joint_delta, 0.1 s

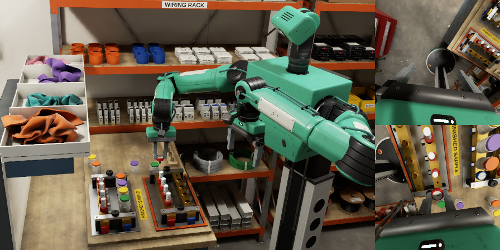R joints 40 65 -49 130 -109 97 -13, 422 -308 169, 1 0 -100, 94 -35 1, 30. L joints 106 43 -82 129 111 -97 88, 400 141 395, 0 0 -100, 0 -100 0, 110. Torso joints 769. Base. Camera 1224 999 1039, -52 -74 -43, -83 55 6

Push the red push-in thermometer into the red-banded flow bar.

R472492481483460469491471 L500500500500499500499500 B500500500
